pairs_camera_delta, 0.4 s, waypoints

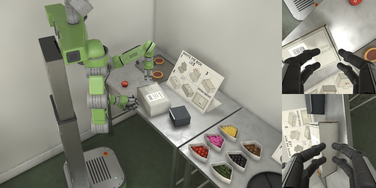R -36 69 2158, 80 15 59, -46 79 42, 12, tips 18 -14 146, 18 14 146, -18 15 147, -18 -14 146. L 55 -126 2255, 1 75 66, 6 -66 75, 40, tips 19 28 146, 18 -28 146, -18 -28 146, -18 28 147. Base. Camera 1562, 0 -76 -66

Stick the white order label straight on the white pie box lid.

done
